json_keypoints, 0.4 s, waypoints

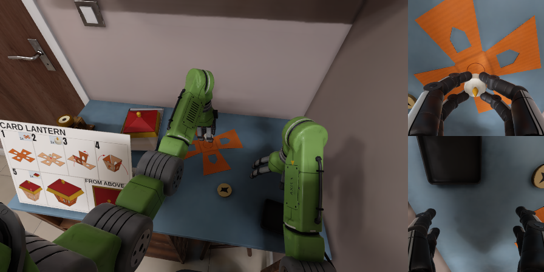R 467 -182 861, 12 -2 -99, 18 98 0, 126, tips 18 -74 147, 18 74 147, -18 74 147, -18 -74 147. L 635 68 842, -1 -12 -99, 100 -7 0, 10, tips 18 12 145, 18 -14 146, -18 -19 145, -18 15 146. Base. Camera 111 10 1468, 63 9 -77, 14 -99 0
{"right": {"points": [453.0, -180.0, 980.6, 453.8, -254.1, 861.2, 480.1, -110.4, 861.6], "thumb": [18.4, -73.8, 146.7], "index": [18.4, 73.7, 146.7], "middle": [-18.4, 73.7, 146.7], "ring": [-18.4, -73.7, 146.7]}, "left": {"points": [636.2, 83.0, 961.5, 649.9, 66.9, 842.5, 620.0, 69.0, 842.5], "thumb": [18.5, 11.7, 145.2], "index": [18.4, -14.3, 145.8], "middle": [-18.4, -18.8, 144.6], "ring": [-18.4, 15.1, 145.5]}, "base": [0.0, 0.0, 0.000]}

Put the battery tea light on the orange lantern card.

{"right": {"points": [454.3, -180.9, 979.5, 455.1, -255.0, 860.1, 481.4, -111.3, 860.5]}, "left": {"points": [637.4, 82.5, 956.5, 646.1, 66.8, 837.4, 625.8, 68.4, 837.5], "thumb": [17.9, 8.7, 144.4], "index": [19.4, -3.4, 140.8], "middle": [-17.4, -15.6, 143.3], "ring": [-17.4, 6.0, 142.3]}}
